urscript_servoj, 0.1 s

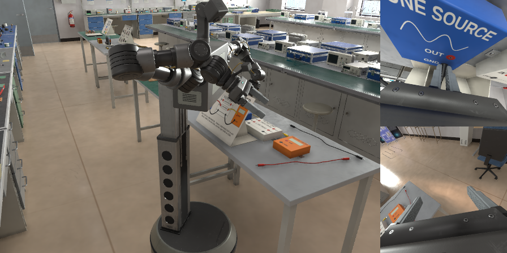R joints 42 115 -19 144 -47 -6 -40, 413 -449 458, 82 8 -57, 6 -100 -6, 110. L joints 15 90 -62 113 -60 23 -21, 140 453 65, -39 -54 -75, 81 -59 0, 11. Torso joints 814. Base. Camera 526 -1457 838, -32 85 -42, 94 35 -1
servoj([0.7318, 2.0135, -0.3277, 2.5080, -0.8208, -0.1019, -0.7054]) # right
rq_move(0) # right
servoj([0.2590, 1.5757, -1.0778, 1.9652, -1.0440, 0.4015, -0.3681]) # left
rq_move(229) # left
set_torso([0.814])
set_base([0.000, 0.000, 0.0000])

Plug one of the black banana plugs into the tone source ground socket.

servoj([0.7323, 2.0131, -0.3292, 2.5087, -0.8206, -0.1029, -0.7056]) # right
servoj([0.2592, 1.5765, -1.0773, 1.9643, -1.0451, 0.4045, -0.3693]) # left
rq_move(194) # left
set_base([0.000, 0.000, 0.0003])
